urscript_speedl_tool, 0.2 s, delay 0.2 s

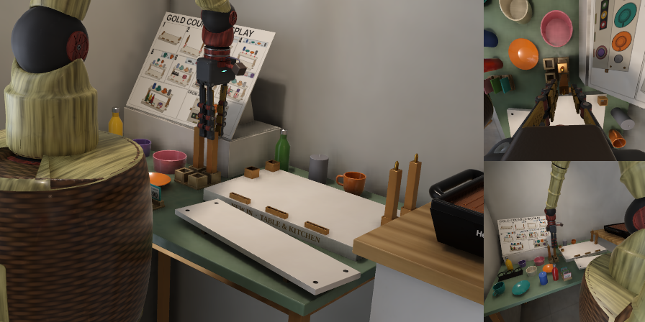R -43 523 1784, 0 100 -1, 69 1 73, 30. Base. Camera 635, 2 32 95, 100 -5 0

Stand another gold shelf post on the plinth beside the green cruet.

speedl(in_tool([0.002, -0.002, 0.000, 0.00, 0.00, 0.00]), a=5)
rq_move(197)
set_base([0.000, 0.000, 0.00])
